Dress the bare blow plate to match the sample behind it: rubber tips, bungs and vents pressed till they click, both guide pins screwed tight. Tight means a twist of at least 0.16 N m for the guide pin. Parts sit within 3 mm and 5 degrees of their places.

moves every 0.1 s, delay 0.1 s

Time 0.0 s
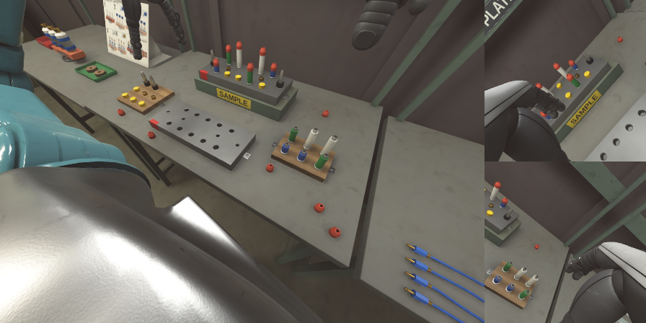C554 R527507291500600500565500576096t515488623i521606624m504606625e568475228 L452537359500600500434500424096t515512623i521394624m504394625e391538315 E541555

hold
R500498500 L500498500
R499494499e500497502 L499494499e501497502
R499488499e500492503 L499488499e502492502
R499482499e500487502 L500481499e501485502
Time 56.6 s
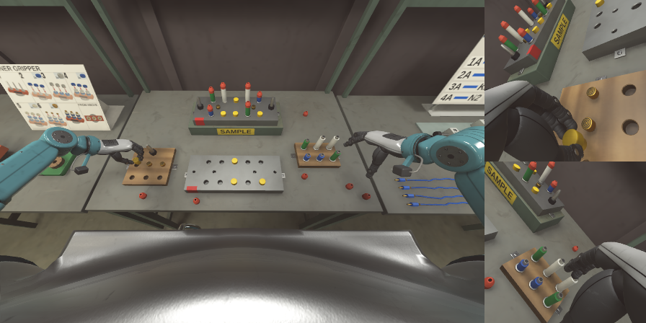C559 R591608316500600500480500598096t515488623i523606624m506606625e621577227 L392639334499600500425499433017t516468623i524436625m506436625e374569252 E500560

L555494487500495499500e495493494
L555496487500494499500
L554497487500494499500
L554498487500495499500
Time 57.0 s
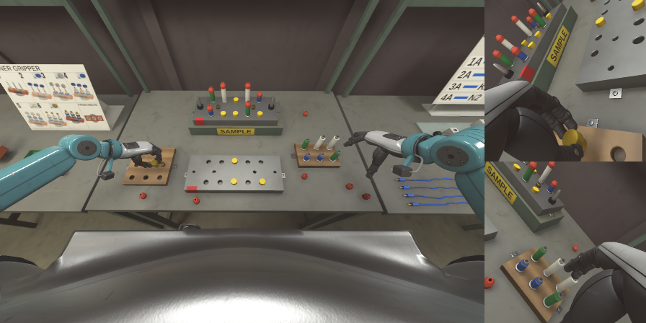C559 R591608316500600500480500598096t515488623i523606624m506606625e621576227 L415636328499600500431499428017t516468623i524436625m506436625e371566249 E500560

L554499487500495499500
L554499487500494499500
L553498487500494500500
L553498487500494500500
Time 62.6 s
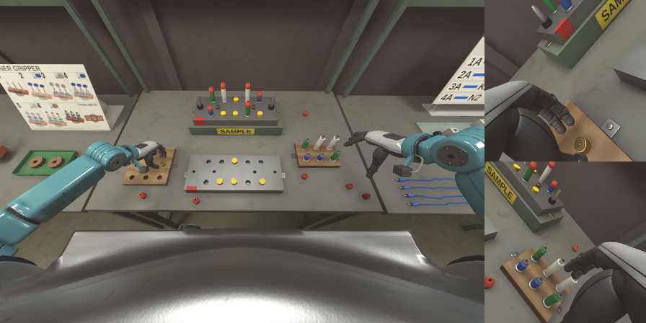C559 R591608316500600500480500598096t515488623i523606624m506606625e621576227 L413644335500600500482500402038t515479624i524426625m506427625e379580247 E500560

L501513500t500489500i500511500m500511500
L501513500t500489500i500512500m500511500
L500509500500500501500t500490500i500511500m500511500
L500505500t500499500i500502500m500501500
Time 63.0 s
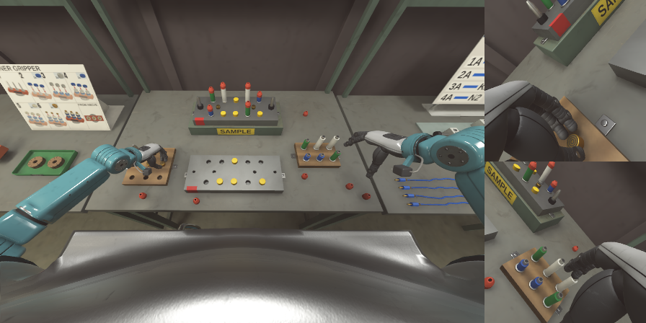C559 R591608316500600500480500598096t515488623i523606624m506606625e621576227 L413649335500600500482500402017t515469624i524438626m506437625e381582247 E500560

L500502500t500494498i499502499m500502499
Lt501488496i499504498m500504497
Lt501486495i499506497m500506497
Lt501487496i499507498m499508497
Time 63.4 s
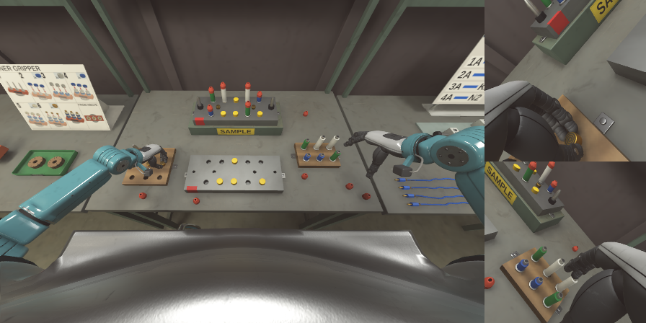C559 R591608316500600500480500598096t515488623i523606624m506606625e621576227 L413649335500600500482500402013t516467623i524439625m507439625e381582247 E500560

hold
hold
Lt501487496i499507498
L500498500e497496501
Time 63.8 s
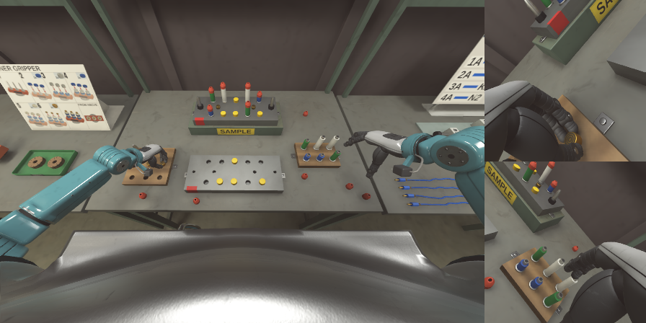C559 R591608316500600500480500598096t515488623i523606624m506606625e621576227 L413649335500600500482500402012t516466623i524440625m506440625e381582247 E500560

L500494500
L502485500
L507477499500501500500
L524476498500503500500
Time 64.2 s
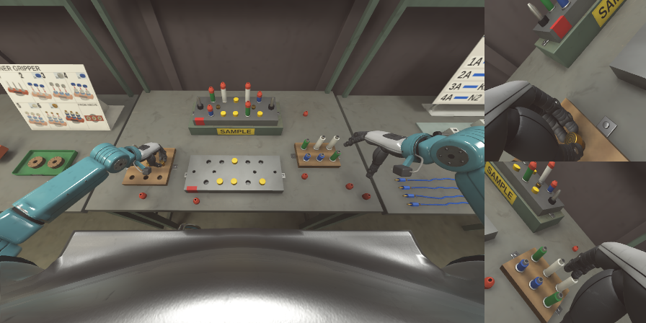C559 R591608316500600500480500598096t515488623i523606624m506606625e621576227 L414645335499600500482500402012t516467624i524440625m506440625e380580248 E500560

L541480496500505500500
L552486495500506500500
L555491494500506500500
L557494494500505500500
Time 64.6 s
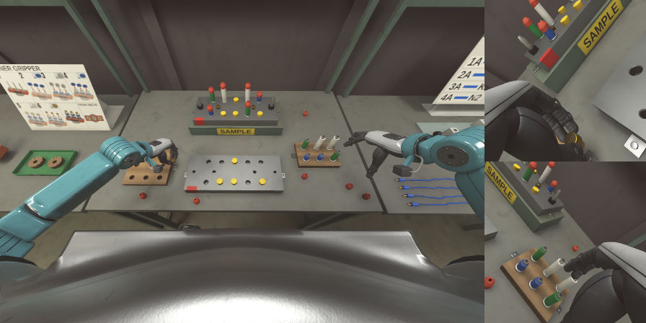C559 R591608316500600500480500598096t515488623i523606624m506606625e621576227 L431638333499600500475500403012t516467624i524440625m506440625e382583250 E500560

L557496493500506500500t501485495i499508497
L557497494500506499500t501484495m500508497
L557499494500506499500
L557499494500505500500
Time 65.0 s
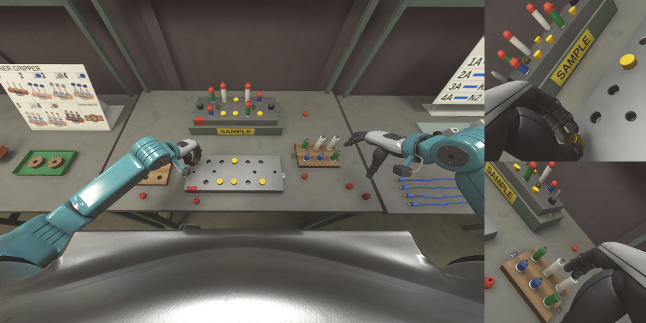C559 R591608316500600500480500598096t515488623i523606624m506606625e621576227 L455636331500600500467500406011t516466624i524440625m506440625e394592255 E500560

L557499493500505500500
L557498493500506500500
L556499494500506500500
L556499494500506500500e539507516
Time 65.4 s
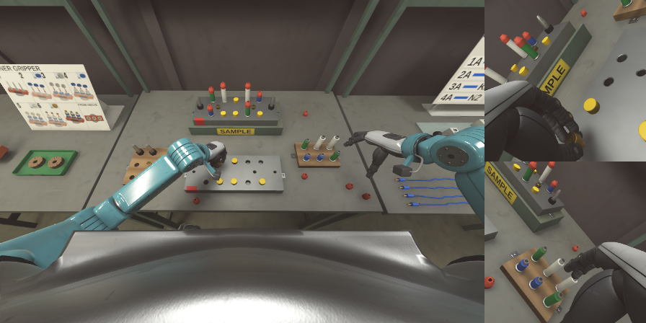C559 R591608316500600500480500598096t515488623i523606624m506606625e621576227 L479636328500600500459500409011t516466624i524440625m506440625e410599261 E500560

L556500494500506500500
L555503494500505499500
L552506494500505499500
L539508495500504500500
